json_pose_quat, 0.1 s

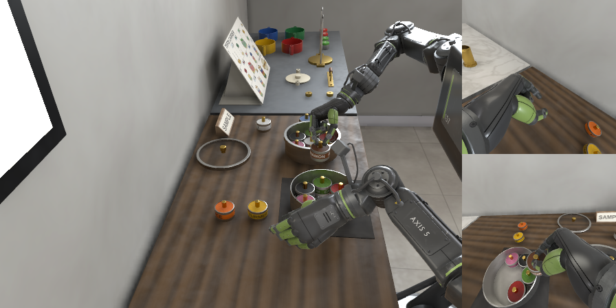R 389 -148 151, 11 68 -72, 99 -16 0, 2, tips 15 34 124, 16 57 125, 7 45 63, -10 43 56, -22 42 51. L 491 239 186, 61 -46 -64, -61 -79 -1, 13, tips 15 -27 124, 15 -66 125, 7 -44 74, -10 -40 66, -21 -39 60. Base. Camera 466 875 778, 15 -83 -54, -99 -13 -7
{"right": {"position": [0.389, -0.148, 0.151], "rotation": [0.241, -0.707, -0.601, -0.284], "gripper": 0.002, "thumb": [0.015, 0.034, 0.124], "index": [0.016, 0.057, 0.125], "middle": [0.007, 0.045, 0.063], "ring": [-0.010, 0.043, 0.056], "little": [-0.022, 0.042, 0.051]}, "left": {"position": [0.491, 0.239, 0.186], "rotation": [0.132, 0.857, -0.293, 0.402], "gripper": 0.013, "thumb": [0.015, -0.027, 0.124], "index": [0.015, -0.066, 0.125], "middle": [0.007, -0.044, 0.074], "ring": [-0.010, -0.040, 0.066], "little": [-0.021, -0.039, 0.060]}, "base": [0.000, 0.000, 0.000]}

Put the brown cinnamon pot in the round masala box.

{"right": {"position": [0.386, -0.098, 0.152], "rotation": [0.249, -0.691, -0.619, -0.278], "gripper": 0.000, "thumb": [0.016, 0.047, 0.120], "index": [0.018, 0.045, 0.121], "ring": [-0.010, 0.043, 0.055]}}
